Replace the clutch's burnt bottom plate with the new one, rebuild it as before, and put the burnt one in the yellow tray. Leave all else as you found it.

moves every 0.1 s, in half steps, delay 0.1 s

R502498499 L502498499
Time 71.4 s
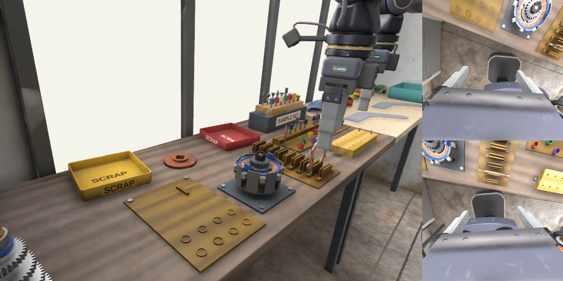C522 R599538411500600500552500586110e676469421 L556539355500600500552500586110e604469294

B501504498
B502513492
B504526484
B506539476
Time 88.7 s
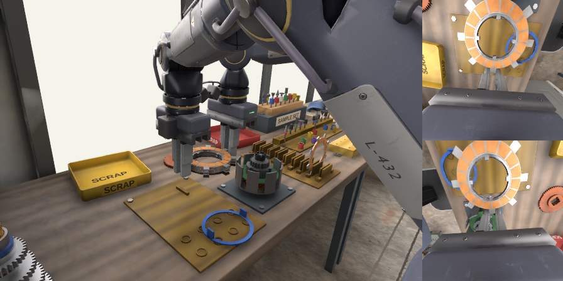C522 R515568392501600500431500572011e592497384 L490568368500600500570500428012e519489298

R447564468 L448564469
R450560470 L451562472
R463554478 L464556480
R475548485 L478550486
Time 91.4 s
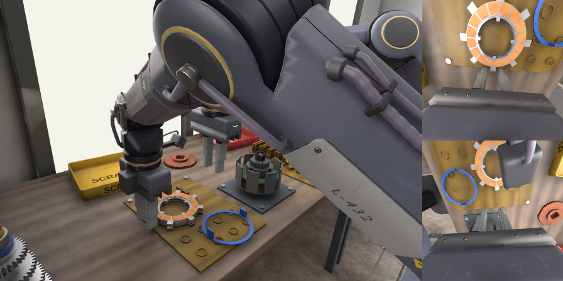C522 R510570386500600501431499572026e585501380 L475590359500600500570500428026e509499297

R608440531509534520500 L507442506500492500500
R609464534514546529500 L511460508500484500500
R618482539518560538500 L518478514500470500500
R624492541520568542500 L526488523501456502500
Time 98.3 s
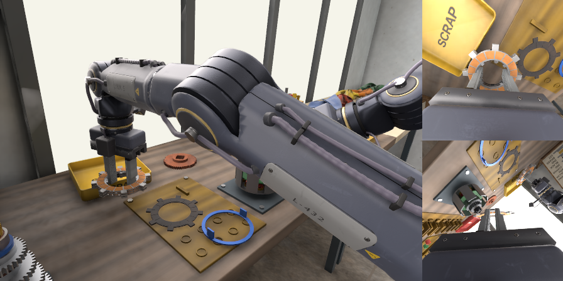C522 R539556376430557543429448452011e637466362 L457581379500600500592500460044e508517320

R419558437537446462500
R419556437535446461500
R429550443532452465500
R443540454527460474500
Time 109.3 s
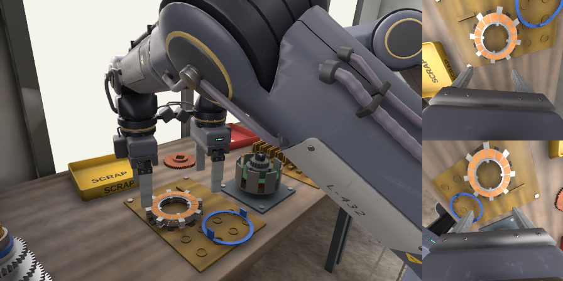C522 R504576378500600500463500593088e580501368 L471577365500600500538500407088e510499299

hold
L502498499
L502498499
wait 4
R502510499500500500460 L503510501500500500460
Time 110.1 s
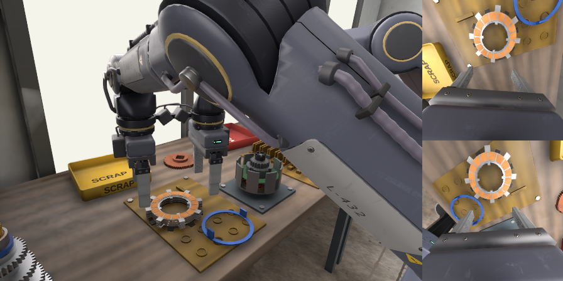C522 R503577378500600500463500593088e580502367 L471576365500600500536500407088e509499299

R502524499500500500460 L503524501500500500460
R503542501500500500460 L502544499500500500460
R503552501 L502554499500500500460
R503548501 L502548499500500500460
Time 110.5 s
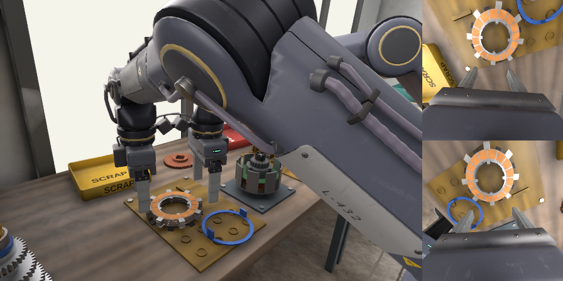C522 R503583378500600500463500593081e579503368 L471583365500600500536500407061e508501299

R502538499500500500460 L503536501500500500472
R504528498501500502466 L504528500
R504522498 L503522501
R504512500 L502512499
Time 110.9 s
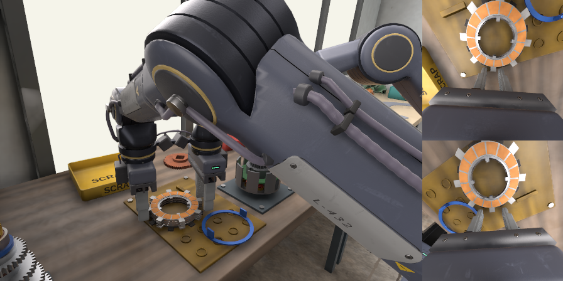C522 R503591378500600500463500593036e577506368 L471591365501600500536500407026e507504301

R503504501
hold
R502498499500500500474 L502498499501500502475
hold
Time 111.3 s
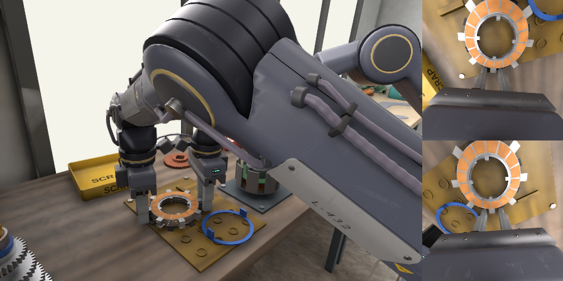C522 R503592378500600500463500593019e577506368 L471592365500600500536500407026e506505301

hold
hold
hold
hold
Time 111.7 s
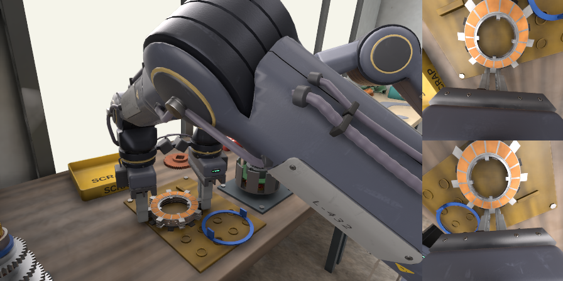C522 R503592378500600500464500593011e577507368 L471592365500600501536501407011e506504301

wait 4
L503496501
hold
hold
R503490501 L504488500
R503482501 L504480500
R503468501 L504466500
R504458500 L505456502
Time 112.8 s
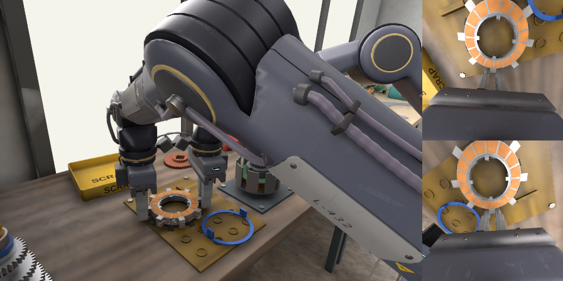C522 R503591378500600500463500593011e577506368 L471591365500600500537501407012e507504300

R508450503500500500500 L509446505500500500500
R514448507500498500500 L516446506500498500500
R526446518500494500500 L530446512500494500500
R540448528500490500500 L545448516500490500500
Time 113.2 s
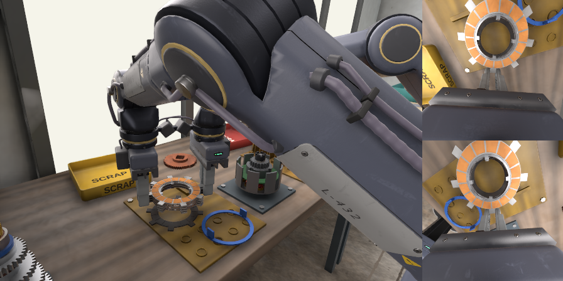C522 R504582379500600500463500593011e580502368 L472581366499600500537500407012e509500300

R553442537498486501500 L560442523500486500500
R563436543500484500500 L573436527500484500500e527472505
R572438550500482500500 L584438533500482500500
R579448553500482500500 L590448535500482500500
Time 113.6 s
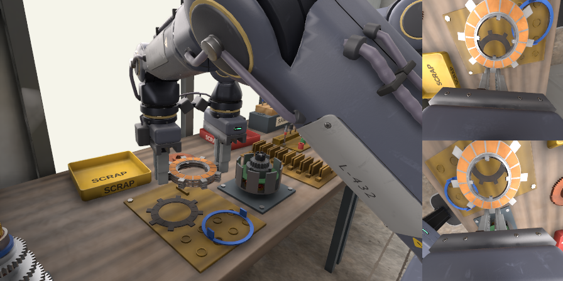C522 R514571386500600500455500589011e589493372 L483570370499600500545500411012e515494300

R583462558500480500500 L596464539501480497500
R584478560500480500500 L599478539501480497500
R587490561498480501500e564470527 L602490542502480499500
R583496558498480501500 L599494539500482500500
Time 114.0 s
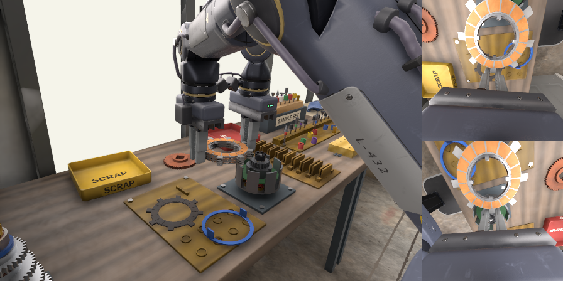C522 R530563397500600501443499582011e604484379 L501563378500600500557500418012e521489303

R575498551500482500500 L590498535500484500500
R562500541500486500500 L576500528502486499500
R542508529500490500500 L554508521502490499500
R529518519500492500500 L538518515499494498500
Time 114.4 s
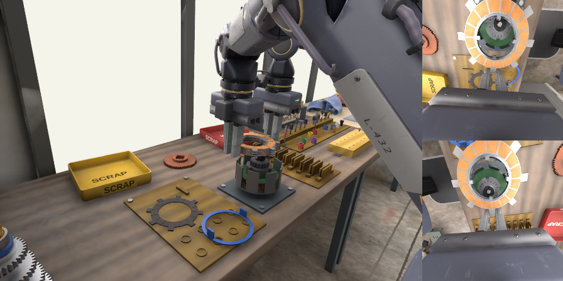C522 R545563408500600500433500574011e615479383 L519562385499600500567501426012e527486309

R516532510 L521532508499496498500
R508540503 L511538504
R502536499 L504534500
R501524497 L502522499
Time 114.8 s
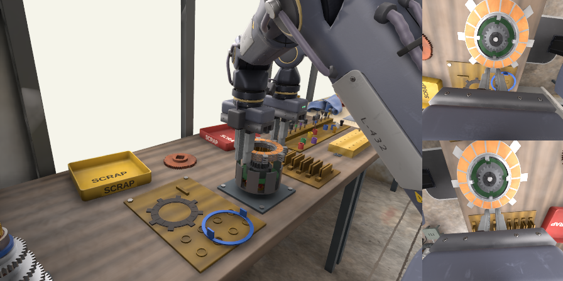C522 R549568411500600500430500572011e617480385 L524568387500600499570500428012e528488312

R499510498 L502510499
hold
hold
R498500496
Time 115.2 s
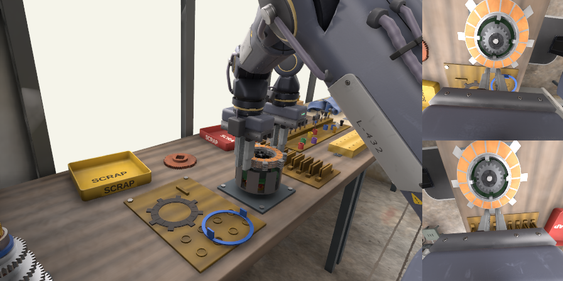C522 R550572412500600500430500572011e616480385 L524572388500600500570500428012e527488313

L499498498
R497504495 L498502496
R495508494 L496508495
R496512495 L496512497
R498512496 L499514498
R499508498
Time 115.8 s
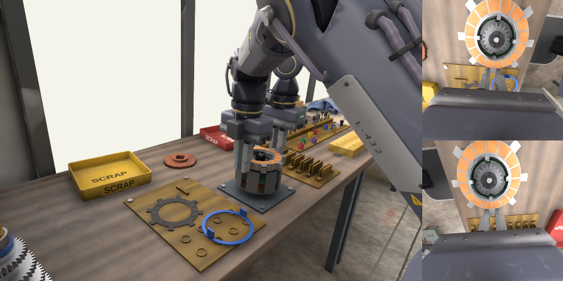C522 R549574411500600500431500572011e615481386 L524574387500600500570500428012e527489313

R498502496
hold
hold
R498502496 L501502497
R498508496 L501508497
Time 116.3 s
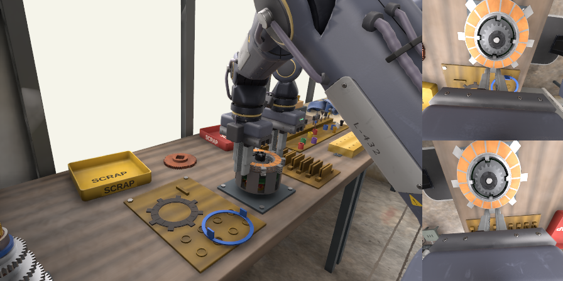C522 R549575411500600500431500572011e615481386 L524575387500600500570500428012e527489313

R499512498 L500512500
R499514498 L500514500
R499514498 L500514500
R498512496 L501512497
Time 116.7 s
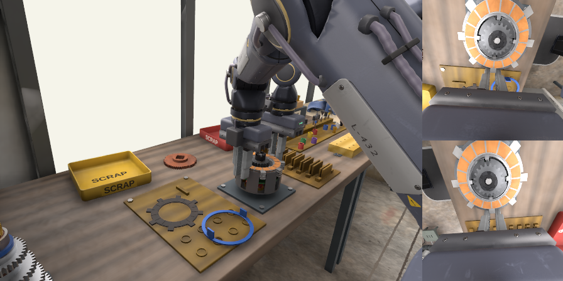C522 R549578411500600500431500572011e614482386 L524578387500600500570500428012e526490314

R498506496 L501506497
hold
hold
R499502498 L500502500
R500506500 L503504501
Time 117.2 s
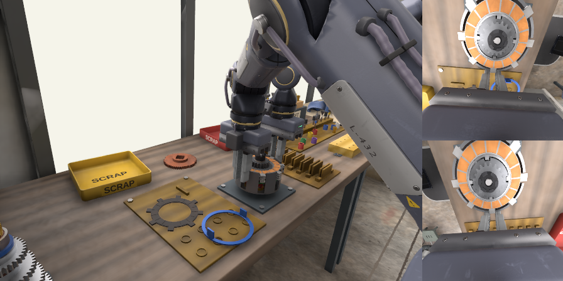C522 R549579411500600500430500572011e613482387 L524579387500600500570500429012e526490314

R501508497 L503506501
R501506497 L502506499
hold
hold
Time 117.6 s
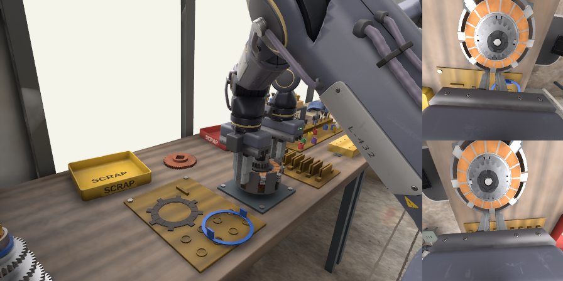C522 R549581411500600500431500572011e613483387 L524581387500600500570500428012e526491315

hold
R499500498500500500514 L500500500500500500514
hold
hold
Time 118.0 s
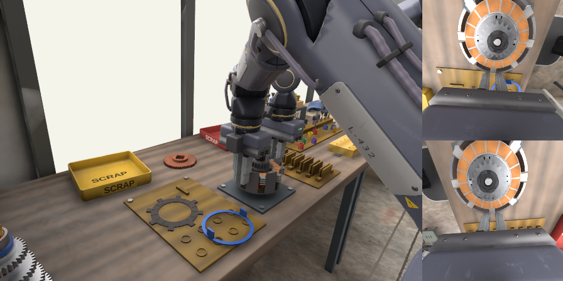C522 R549581411500600500431500572011e613483387 L524581387500600500570500428012e526491315

hold
R499500498
hold
hold
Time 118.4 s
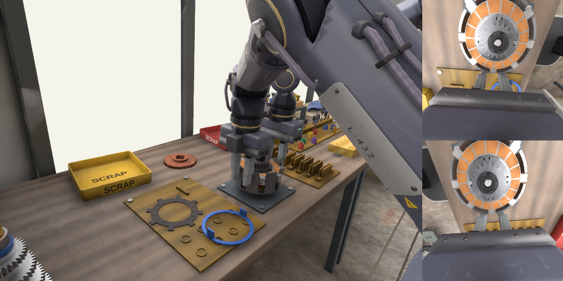C522 R549581411500600500431500572025e613483387 L524581387500600500570500428026e526491315

hold
hold
L501500497
L500500496
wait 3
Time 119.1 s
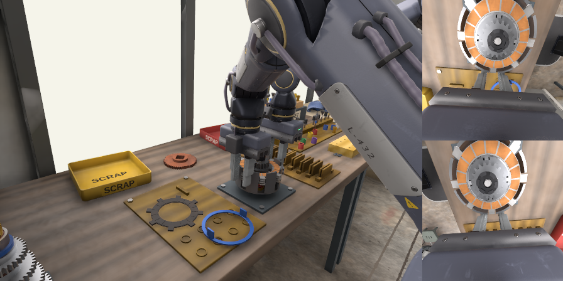C522 R549581411500600500431500572025e613483387 L524581387500600500570500428026e525491315

R505486502500500500540 L497486495500500500540
R509472505500500500540 L490472489500500500540
R517448512500500500540 L484454481503494501540
R525432519500500500540 L481448474503486501540
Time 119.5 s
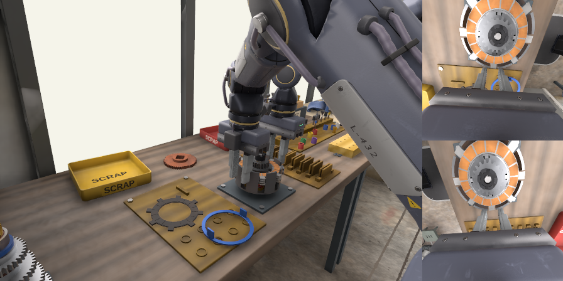C522 R550578412500600500431500572025e614482387 L522578386500600500570500429026e526490314

R534426526500500500540 L485458469500472500540
R538432528500500500540 L492476469499458498540
R541438531500500500540 L495490462500436500540
R544440532500500500540 L495496456500418500537
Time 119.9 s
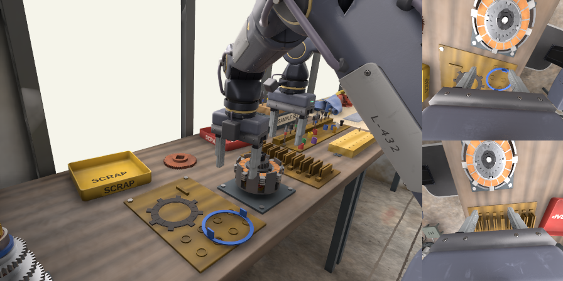C522 R556564418500600500431500572074e622478386 L520571380500600500585500447080e527485307

R547440533500500500529 L496502453500408500500
R544442532 L495506452500404500500
R545442534 L492514446500400500500
R541446531 L488518448500404500500
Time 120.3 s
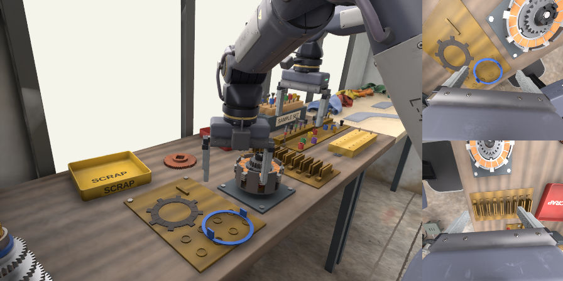C522 R565552425500600500431500572110e631475385 L518572370500600500600500509110e531480301

R534454526 L488522452500412500500
R523470516 L490520460500428500500
R512484507 L493514470500450500500
L495508480500470500500
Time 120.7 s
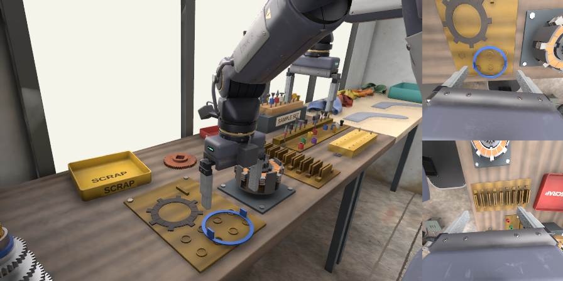C522 R571544429500600500431500572110e635474385 L516576361499600500578500562110e535477297

L498502492500486500500
hold
hold
L501500497500500500500
hold
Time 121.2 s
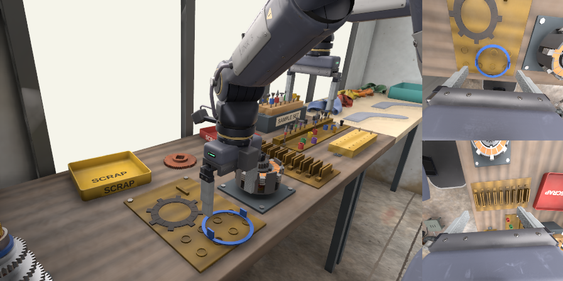C522 R572543430500600500431500572110e635474385 L515577360500600500572500570110e535476296

hold
L502498499
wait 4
R501498497
hold
hold
L501508497
L501518497
L501536497e483514515
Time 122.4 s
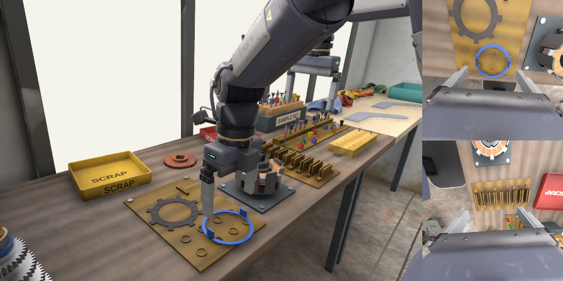C522 R572543430500600500431500572110e635474385 L516578360500600500572500570110e535477296

L500546500
L500544500
R501500497 L502534499
L502520499
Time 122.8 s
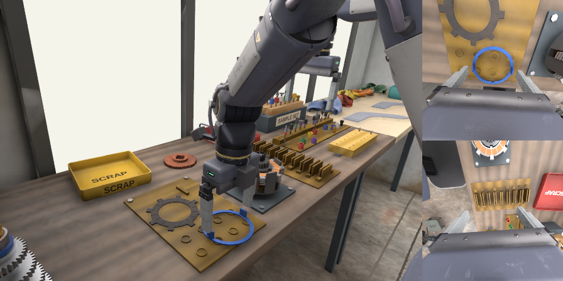C522 R571543430500600500431500572110e635474385 L515587360500600500572500570110e532479300

R501498497 L501514497
hold
hold
hold
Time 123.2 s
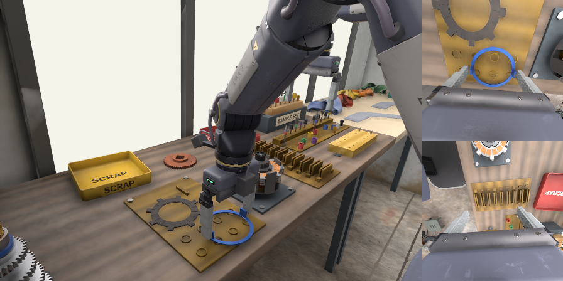C522 R571543429500600500431500572110e635474385 L516589360500600500572500570110e531480301

L500498500500500500478
hold
hold
hold
hold
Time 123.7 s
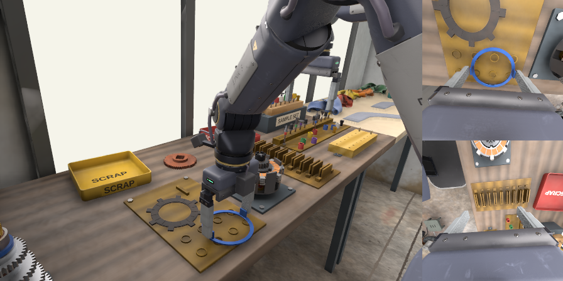C522 R571543429500600500431500572110e635474385 L515589360500600500572500570101e531480301

hold
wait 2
L502486499
L502470499
L505444506
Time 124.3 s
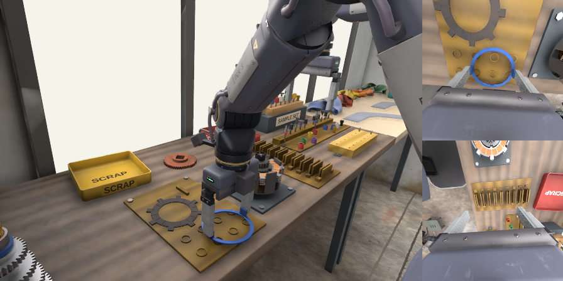C522 R571543429500600500431500572110e635474385 L515588360500600500572500570100e531480301

L510424515
L521412534
L529412552
L540424570499500498500
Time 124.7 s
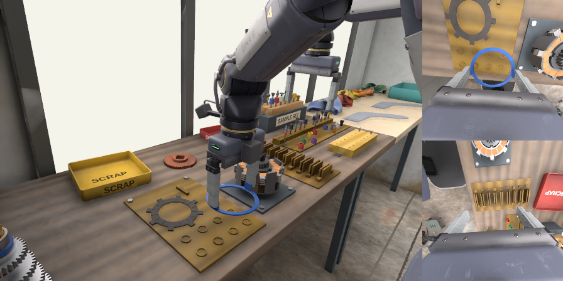C522 R571543429500600500431500572110e635474385 L518573365500600500572500570100e535477297

L545434580498500496500
L548458588496500495500
L553474592493500494500
L553490592492500493500
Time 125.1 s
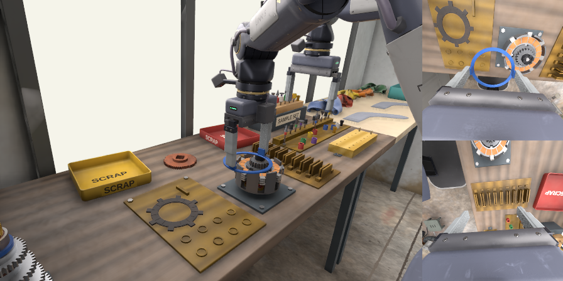C522 R571543429500600500431500572110e635474385 L527561382502600497572500570100e538478307

L549500583494500492500
L537514564495500494500
L523528540496500495500
L514532520
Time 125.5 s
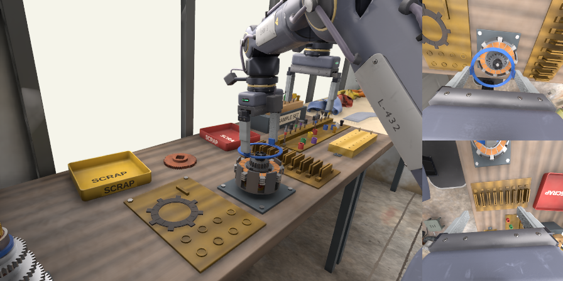C522 R571543430500600500431500572110e635474385 L536563397507599492572501570100e541487324

L505530506
L501518497
hold
L499498498
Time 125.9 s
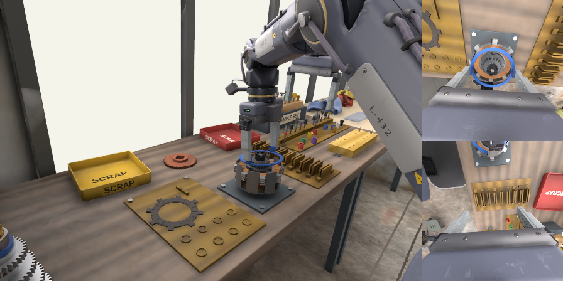C522 R571543429500600500431500572110e635474385 L537568399508599492572500570100e541490328

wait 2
L501502497
L501508497
L499512498
L499510498
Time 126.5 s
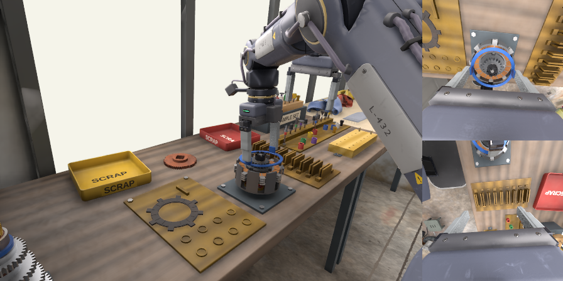C522 R572543429500600500431500572110e635474385 L537569399508599492572500570100e541491328

L499506498
L499502498
L498500501
L497498504
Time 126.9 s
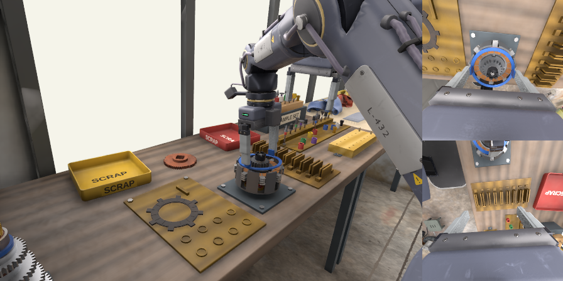C522 R571543430500600500431500572110e635474385 L536571399508599492572500570100e540491329

L496500502
hold
L496502502503500501500
L496502502
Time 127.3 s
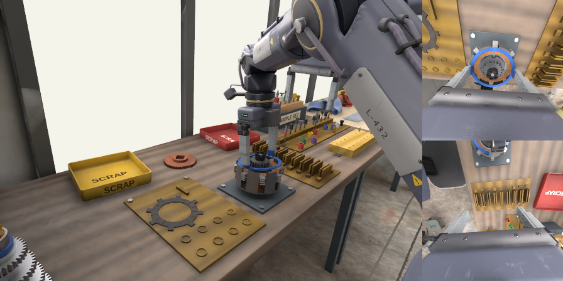C522 R572543429500600500431500572110e635474385 L536571399508599491572500570100e540492330

L498502501507500506500
L498500501511500510500
L500498500515500513500
L500498500514500511500
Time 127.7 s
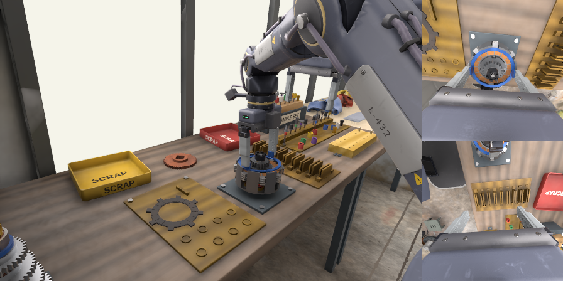C522 R571543429500600500431500572110e635474385 L536572399506600494572500570100e541490328

L500498500510500506500
hold
hold
L498496501501500502500
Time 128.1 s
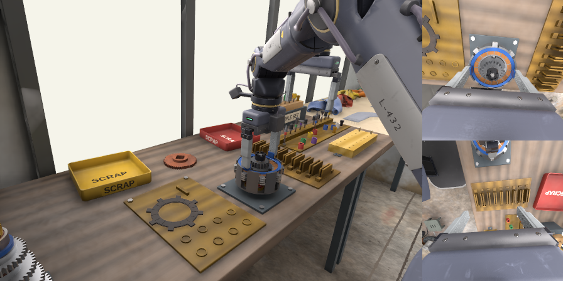C522 R571543429500600500431500572110e635474385 L536572399501600500572500569100e542488326

hold
hold
L498502501
L498508501
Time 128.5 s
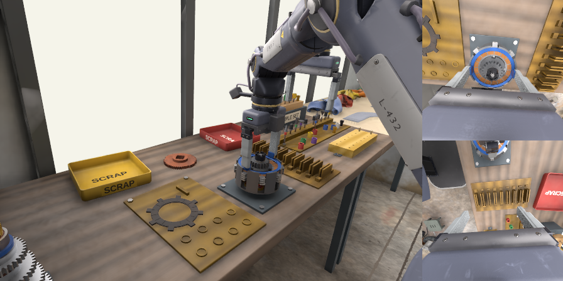C522 R571543429500600500431500572110e635474385 L536572399501600499572500569100e542488326

L498514501
L500516500
L500522500
L500528500
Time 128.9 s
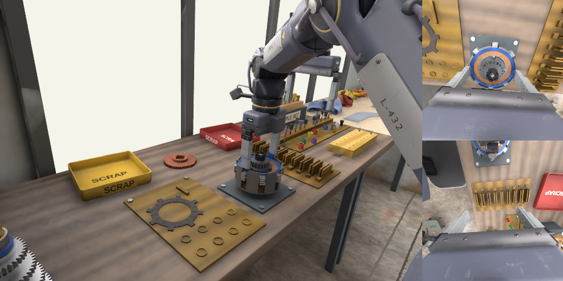C522 R572543429500600500431500572110e635474385 L537573399500600500572500569100e542488326

hold
hold
L499520498
L499512498
L499502498
